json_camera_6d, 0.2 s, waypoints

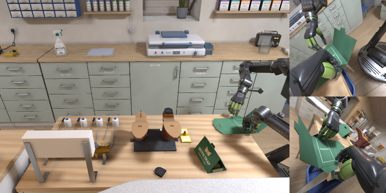R 610 111 1337, -17 94 28, -58 13 -80, 39, tips 15 17 125, 21 70 126, 4 71 125, -12 71 122, -28 73 110. L 641 205 1198, 11 87 48, -11 49 -86, 0, tips 15 -40 124, 18 -52 126, 4 -50 124, -13 -47 122, -27 -49 109. Base. Camera 789, 0 -87 -49
{"right": {"position": [0.610, 0.111, 1.337], "rotation": [0.795, 0.299, -0.528, -0.583, 0.133, -0.802], "gripper": 0.039, "thumb": [0.015, 0.017, 0.125], "index": [0.021, 0.070, 0.126], "middle": [0.004, 0.071, 0.125], "ring": [-0.012, 0.071, 0.122], "little": [-0.028, 0.073, 0.110]}, "left": {"position": [0.641, 0.205, 1.198], "rotation": [0.988, -0.040, -0.149, -0.111, 0.491, -0.864], "gripper": 0.000, "thumb": [0.015, -0.040, 0.124], "index": [0.018, -0.052, 0.126], "middle": [0.004, -0.050, 0.124], "ring": [-0.013, -0.047, 0.122], "little": [-0.027, -0.049, 0.109]}, "base": [0.000, 0.000, 0.000]}

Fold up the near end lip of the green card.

{"right": {"position": [0.620, 0.103, 1.347], "rotation": [0.802, 0.296, -0.519, -0.567, 0.102, -0.818], "gripper": 0.029, "thumb": [0.015, 0.027, 0.123], "index": [0.021, 0.067, 0.125], "middle": [0.004, 0.069, 0.125], "ring": [-0.012, 0.071, 0.122], "little": [-0.028, 0.073, 0.110]}, "left": {"position": [0.640, 0.205, 1.198], "rotation": [0.988, -0.040, -0.149, -0.111, 0.491, -0.864], "gripper": 0.000, "thumb": [0.018, -0.059, 0.116], "index": [0.020, -0.036, 0.120], "middle": [0.004, -0.048, 0.123], "ring": [-0.012, -0.044, 0.120], "little": [-0.028, -0.049, 0.109]}, "base": [0.000, 0.000, 0.000]}
